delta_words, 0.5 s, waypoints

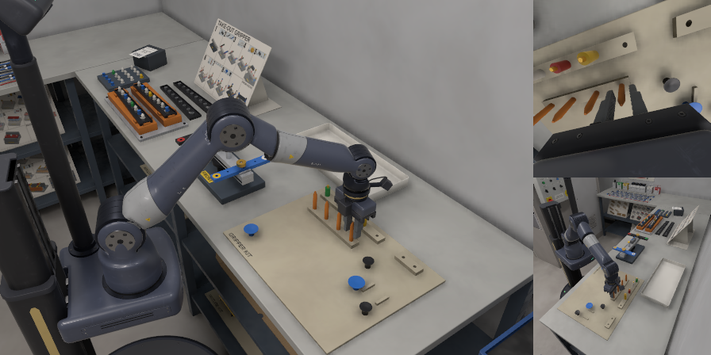R 203 914 999, 0 100 0, 54 0 -84, 27. Camera 972, -2 59 81, 100 3 0

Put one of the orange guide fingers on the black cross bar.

R away 1 tipaway 0 close 27
